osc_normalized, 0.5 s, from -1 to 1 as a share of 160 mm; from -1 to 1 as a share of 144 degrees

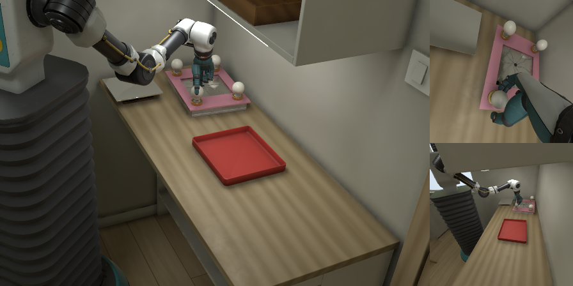R 552 -287 95, -35 -15 -92, 85 35 -38, 55, tips 15 12 124, 24 82 125, 6 81 125, -10 40 66, -21 39 60. Base. Camera -1044 -1008 1033, 77 31 -55, 41 -91 6

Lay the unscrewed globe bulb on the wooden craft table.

[-0.004, 0.005, 0.006, -0.002, -0.002, -0.423, -0.13, 0.000, 0.000, 0.000, 0.000, 0.000, 0.000, 0.000, 0.000, 0.000, 0.000, 0.000, 0.000, 0.000, 0.000, 0.000, 0.000, 0.000, 0.000]
